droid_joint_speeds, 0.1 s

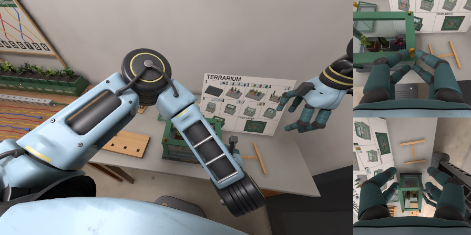R joints 111 61 -94 108 -76 100 42, 441 -261 321, 0 0 -100, -99 -11 0, 60, tips 19 -38 131, 19 38 131, -19 38 131, -19 -38 131. L joints 100 -15 -112 113 -124 95 47, 348 -95 178, 71 3 -70, 6 -100 3, 10, tips 18 12 131, 19 -14 131, -19 -11 130, -19 10 130. Torso joints 763. Base. Head 15 53. Camera 125 17 634, 58 16 -80, 26 -97 0

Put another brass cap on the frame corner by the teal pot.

[0.00, 0.00, 0.00, 0.00, 0.00, 0.00, 0.00, 0.46, 0.000, 0.000, 0.000, 0.000, 0.000, 0.000, 0.000, 0.000, 0.000, 0.000, 0.000, 0.000, -0.03, -0.03, -0.05, -0.04, -0.03, -0.01, 0.01, 1.00, 0.000, 0.000, 0.000, 0.000, 0.010, -0.005, 0.000, 0.012, -0.005, 0.000, -0.012, -0.005, 0.000, 0.000, 0.000, 0.00, 0.00, 0.00]
